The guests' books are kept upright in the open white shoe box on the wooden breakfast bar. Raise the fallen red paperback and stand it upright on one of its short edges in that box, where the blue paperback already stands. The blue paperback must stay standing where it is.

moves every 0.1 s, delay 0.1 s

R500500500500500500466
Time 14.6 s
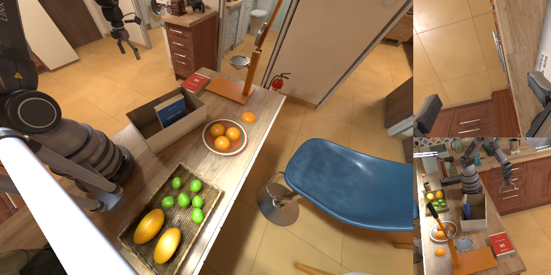C554 R414576421500600501584500445092

R506501504501501498500
R515503509503504496500
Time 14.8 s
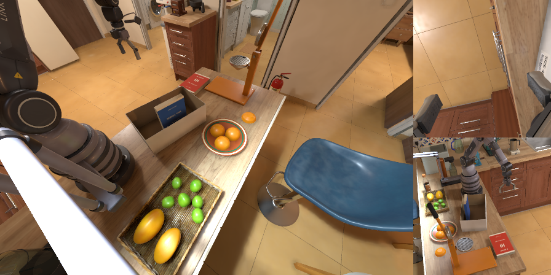C554 R414576421501600501584500445091

R525508516505506493500
R532514522507508490500
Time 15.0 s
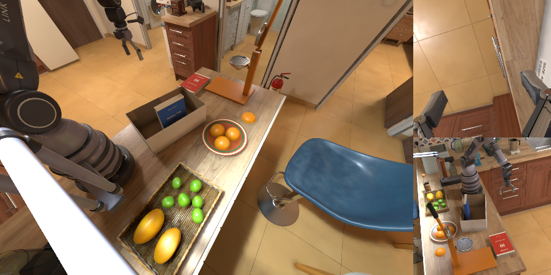C554 R419577424504600504581498442078

R535518524508510488500
R536521524508510487500
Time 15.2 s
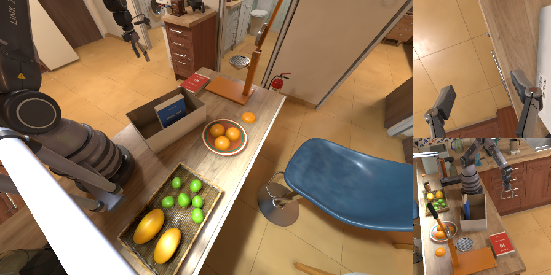C554 R426580429513599508577495436060

R536523524508509487500
R537525523508509488500
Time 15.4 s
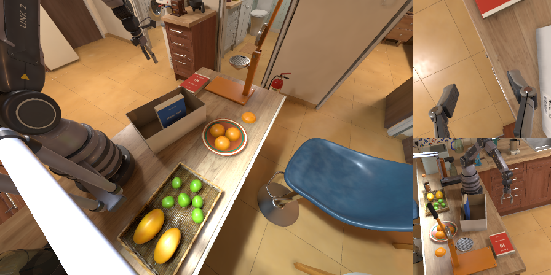C554 R434585434523596513572492431058

R537526521509510488500
R537527519509509488500
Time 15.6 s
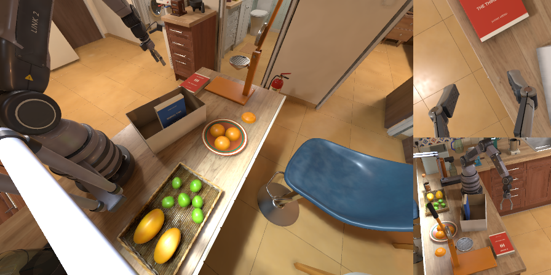C554 R442591439532593516566490425058

R538528518509509488500
R538529517510509488500
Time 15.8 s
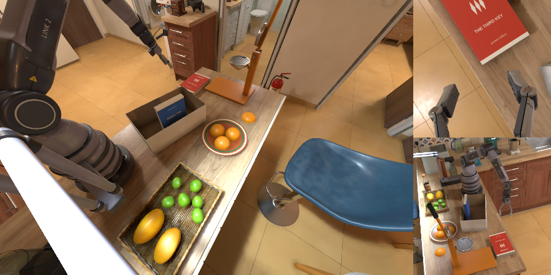C554 R450597443542589520559490420058

R537530516510509488500
R536531514510509488500
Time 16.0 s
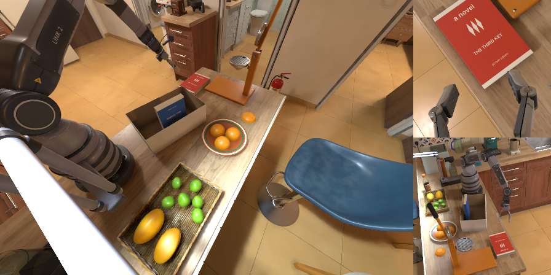C554 R458603447550583523553491416058

R535533512510508488500
R534535510510508488500
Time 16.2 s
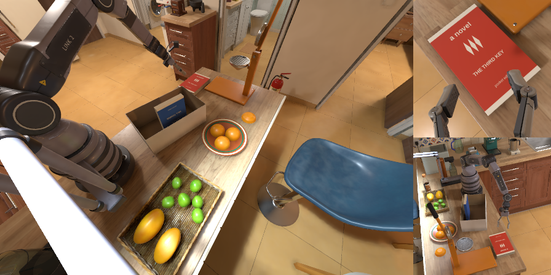C554 R466610450559577525546493412058

R528533507510508489500
R520530505509507491500
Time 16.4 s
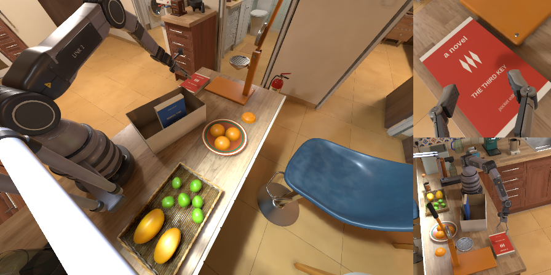C554 R473618452567570526540496409058

R512523503506505494500
R505514501503503496500
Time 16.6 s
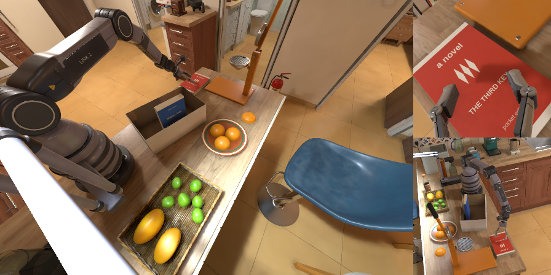C554 R477624453572564527536499407058

R501507500
hold
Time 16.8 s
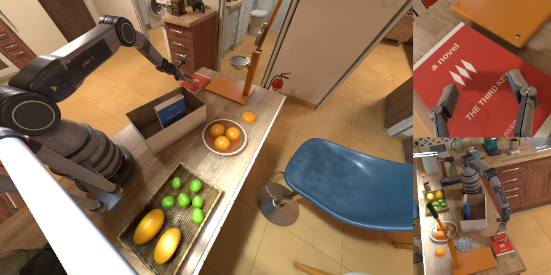C554 R478626453574562527534500406058

hold
hold
R500503500
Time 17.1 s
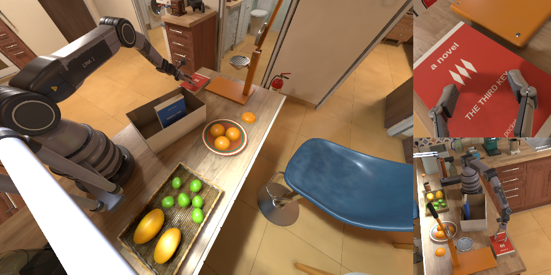C554 R478627453574562527534500406058

R500508500
R500511500
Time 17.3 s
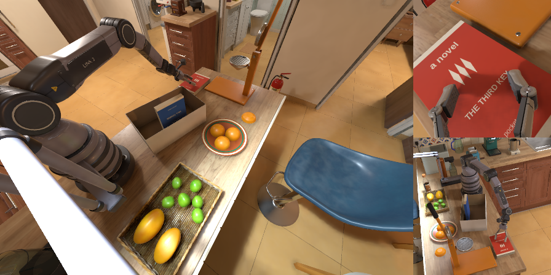C554 R478628453574562527534500406058

R500510500
R500510498
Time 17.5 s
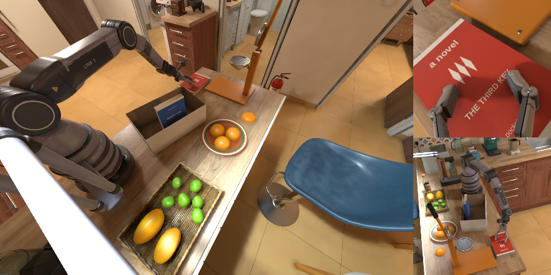C554 R478628453574561527534500406059

R500509498
R497508498499502501500
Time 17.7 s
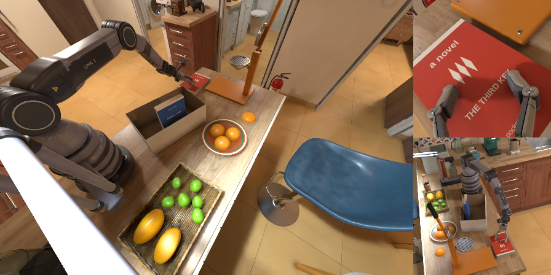C554 R478628453575561527534500406059

R492508498499505501500
R484507499499508501500
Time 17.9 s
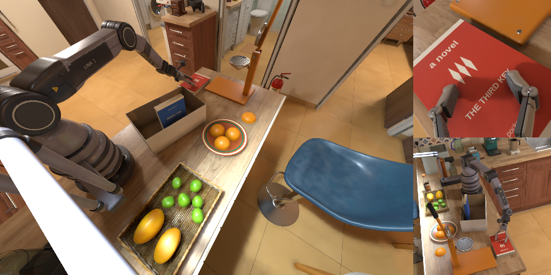C554 R477628453575561526532500405058

R477508500499511501500
R477508500499513501500
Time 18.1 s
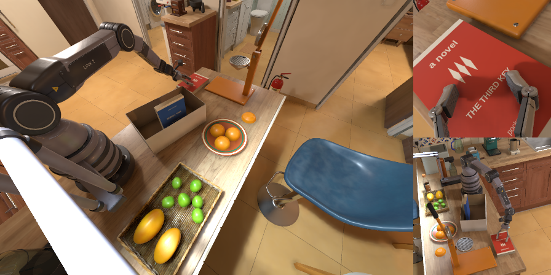C554 R474628453577560520525500403058

R475507500499513502500
R475507500499513502500
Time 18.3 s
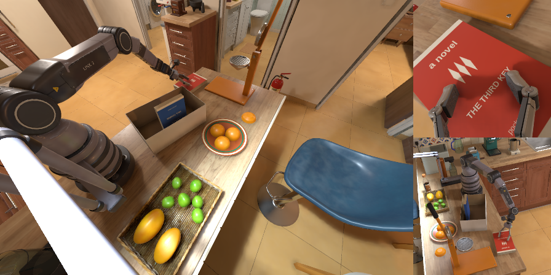C554 R469628454579560513516500401058

R475507500500513501500
R478507499500511501500
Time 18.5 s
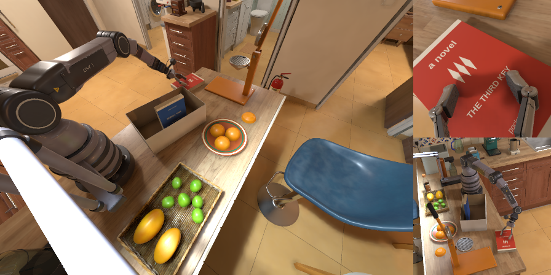C554 R464628454579560505506500400058

R483507499499508502500
R489507499499505502500
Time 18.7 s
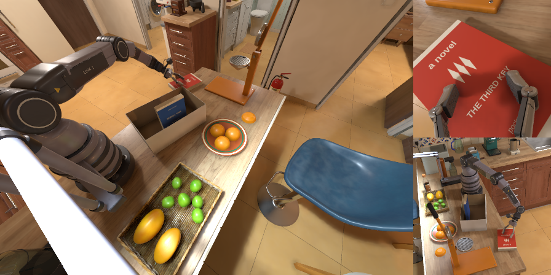C554 R460628454580560499498501400058

hold
hold
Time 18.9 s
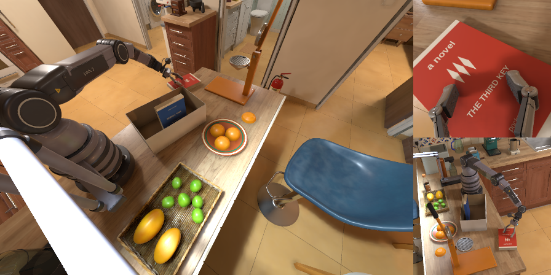C554 R458628455580561497496500400058

R500500500499500500507
R499499499496498499500
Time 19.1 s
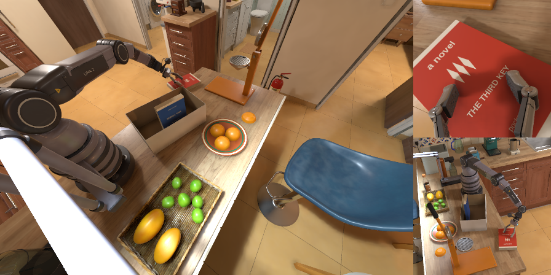C554 R458628455580561497496500400058

R497497498493496497500
R492493495489494495500
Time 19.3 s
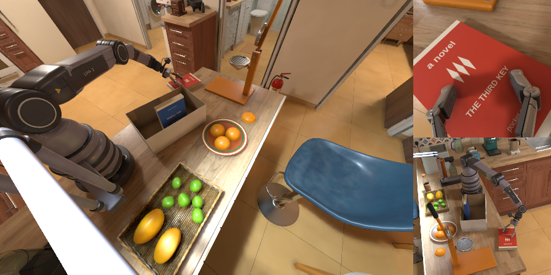C554 R458628454580559496498497400065

R488488493486493493500
R484488491485492493500
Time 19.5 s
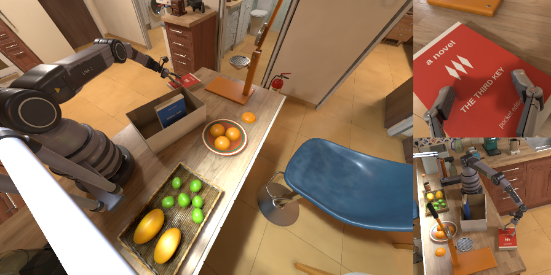C554 R456626453583555495502487401066

R482489490484492494500
R481490490484492494500
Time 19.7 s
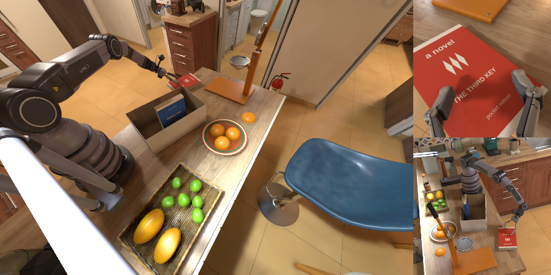C554 R452624451586550494508476403066

R481492490484492493500
R480494490485492493500
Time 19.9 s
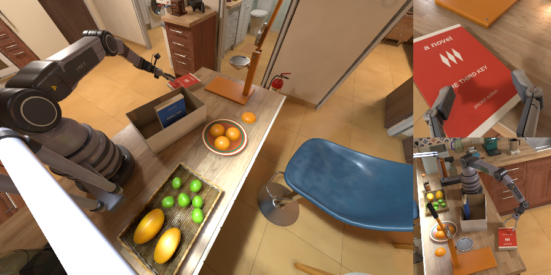C554 R448621449589545494512464408066

R480496491485492493500
R480498492485492493500
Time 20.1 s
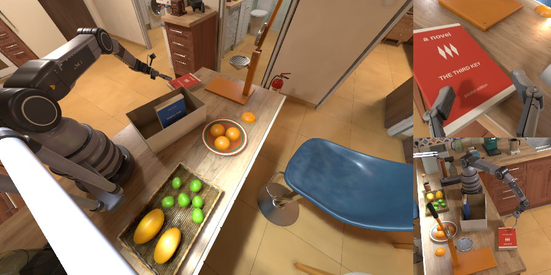C554 R444620447592539495516453413066

R481500493485492493500
R483502494485492493500
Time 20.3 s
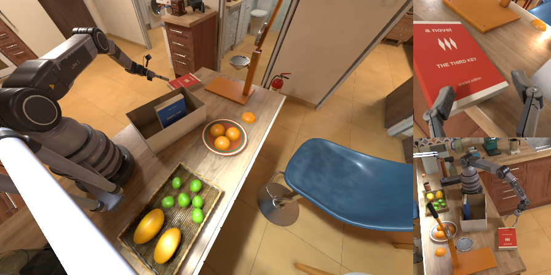C554 R439620445594534497518442420066

R484504495485492493500
R486505497485492493500
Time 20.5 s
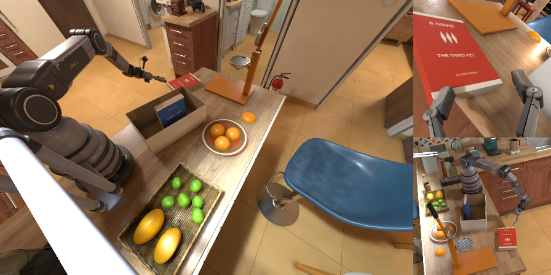C554 R436621444596528499519432429066

R488507500485491493500
R491510501485491492500
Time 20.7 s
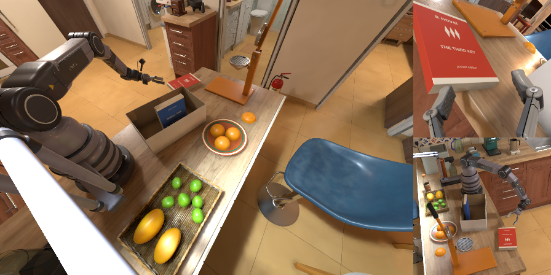C554 R433622443597523502520424439066

R493511503486491492500
R497512505486492492500
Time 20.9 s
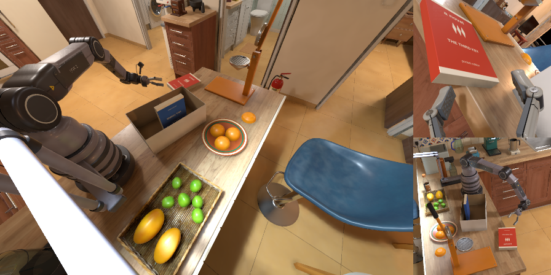C554 R431624444598517507518416449066

R501513506485492492500
R505514508485491492500
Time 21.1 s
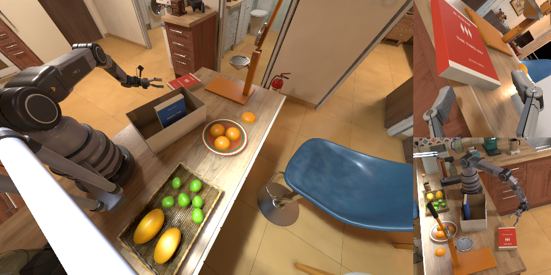C554 R430627445599512511516410460066

R509514509486491492500
R513513510486491492500
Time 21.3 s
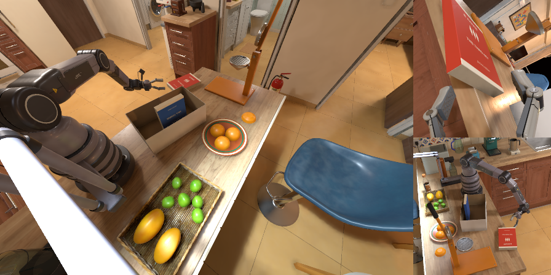C554 R432630447598508517512405471066

R517512511486491493500
R520509512486492493500
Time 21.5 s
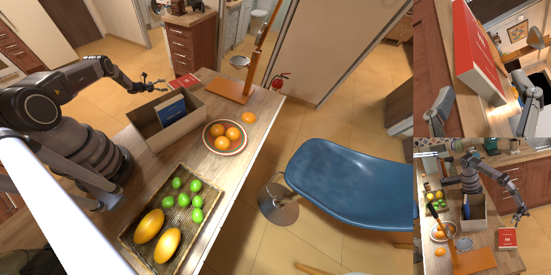C554 R435633449597504523508402482066

R522506510487493493500
R517503507491495495500
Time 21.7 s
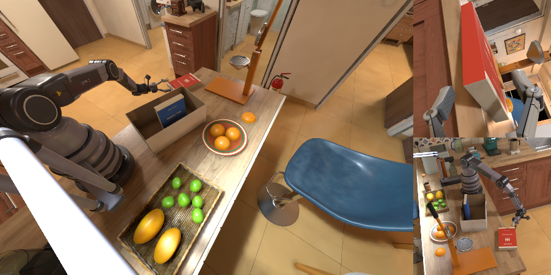C554 R439634452596501528503400493066

R510501504495497498500
hold
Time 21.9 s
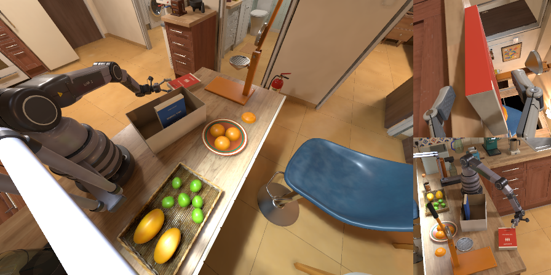C554 R443635453595500531500400499066

hold
R500500500
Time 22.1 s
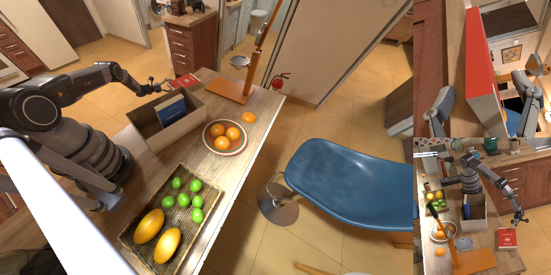C554 R443635453595500532500400500066

hold
R500500500500500500460
R500500500500500500460
R500500500500500500460
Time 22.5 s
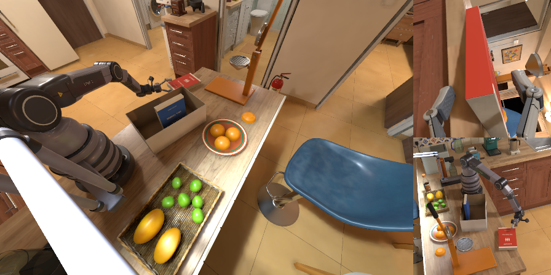C554 R443635453595500532500400500064

R500500500500500500460
R500500500500500500460
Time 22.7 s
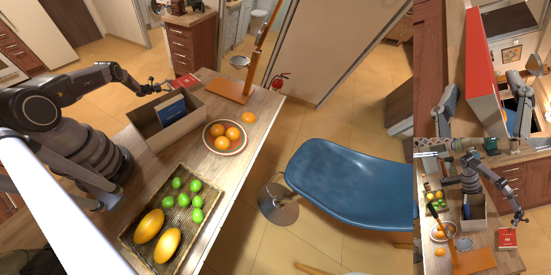C554 R443635453595500532500400500051

R500500500500500500460
R500500500500500500463
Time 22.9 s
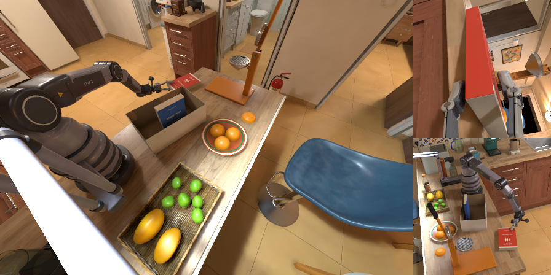C554 R443635453595500532500400500033

hold
hold
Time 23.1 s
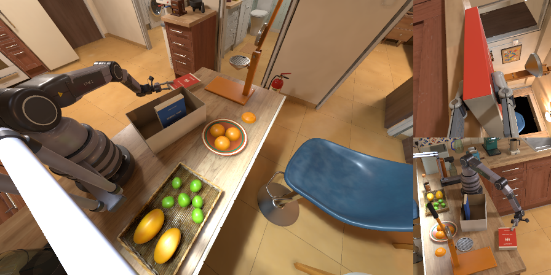C554 R443635453595500532500400500024

hold
R500500500
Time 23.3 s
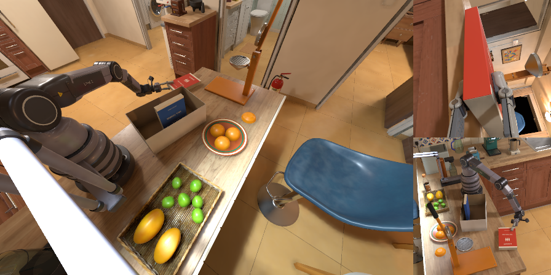C554 R443635453595500532500400500024

R499496500
R498488501500499502500
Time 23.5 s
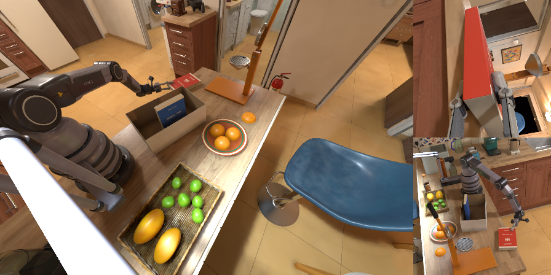C554 R443635453595500532500400500024

R494471503501499505500
R491456504503499508500
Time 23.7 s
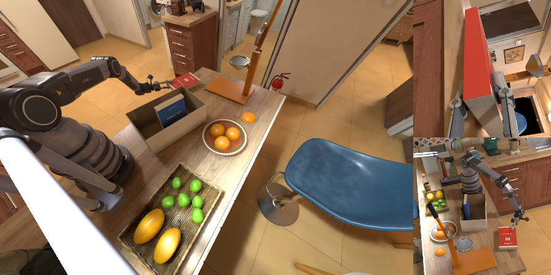C554 R443631453594504533504400500024

R489449503503499510500
R489448501503500512500
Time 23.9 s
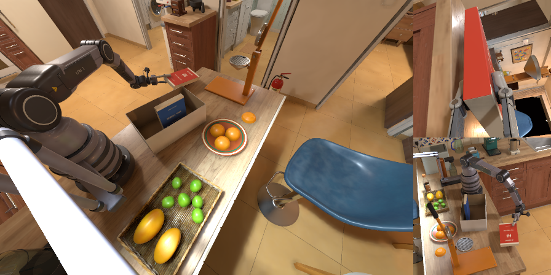C554 R440621454594510534512401498024

R489448500503501514500
R490448498502502515500
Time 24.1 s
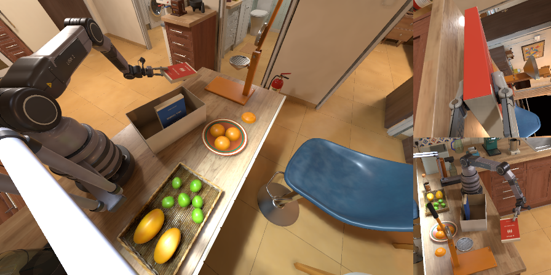C554 R438610454592520534522403496024

R491450495501503515500
R492452492501503516500
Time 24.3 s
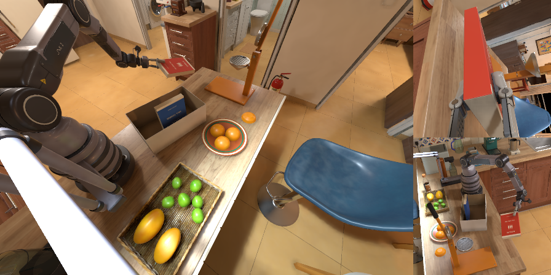C554 R436598453590531532534406495024

R494455490500504516500
R496458488500505516500
